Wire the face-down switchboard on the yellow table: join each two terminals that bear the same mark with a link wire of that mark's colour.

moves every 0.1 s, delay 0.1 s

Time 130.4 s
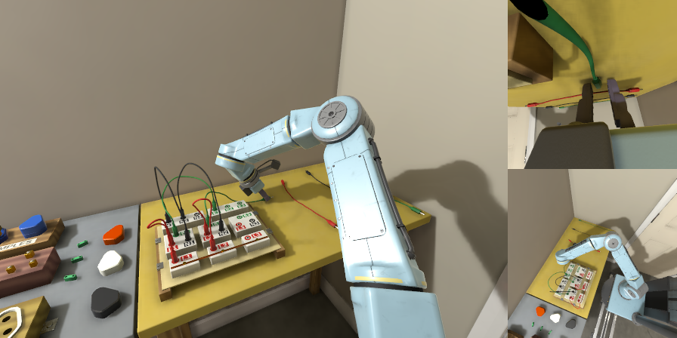C524 R509605420552583522461500592020e543531365

hold
R500501500500500500480
hold
hold
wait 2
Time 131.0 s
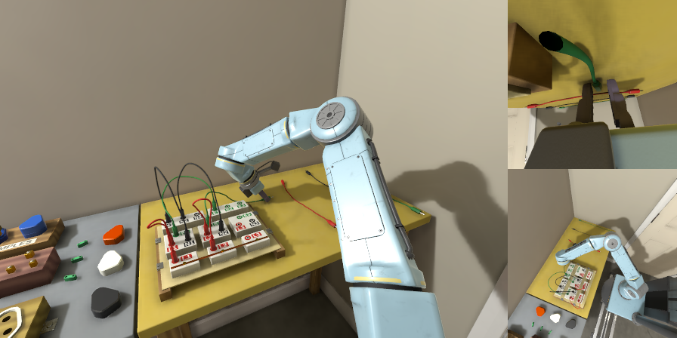C524 R509605420552583522461500592020e542531365

hold
R500501499
hold
hold
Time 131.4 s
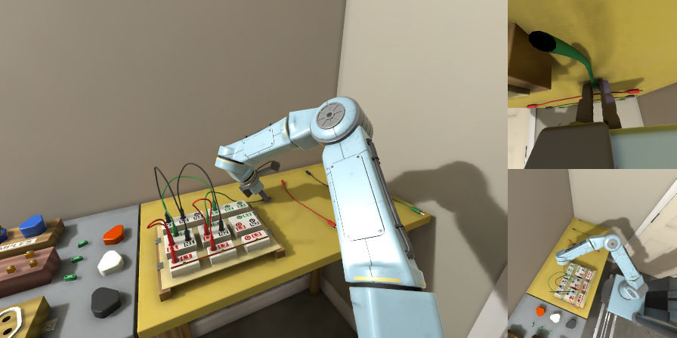C524 R508605420552583522461500592010e542531365

hold
R498483498
R497466497499500501500e499483488
R496462497498500506500e506484487
R498472498496501511500e513490490
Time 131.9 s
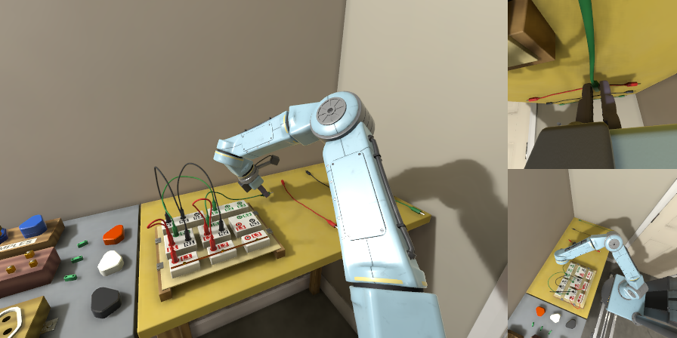C524 R507596419550584521461500592010e543526361

R499481498495501514500e519496494
R498485499494500517500
R498489499493501518500
R498489498493501518500
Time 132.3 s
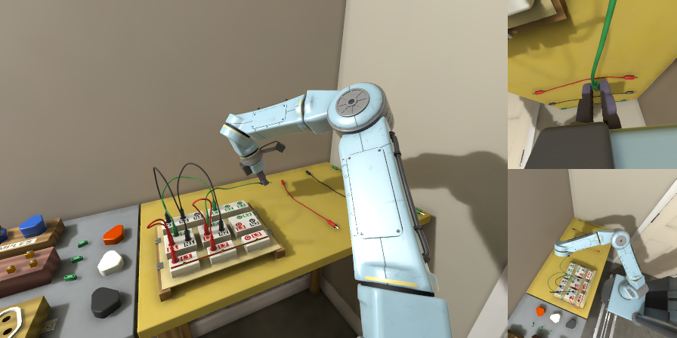C524 R507588419530594513462500592010e552525359

R497488498493501518500
R497488498494501518500e523509501
R496488497494502518500e524511502
R495488496493502518500
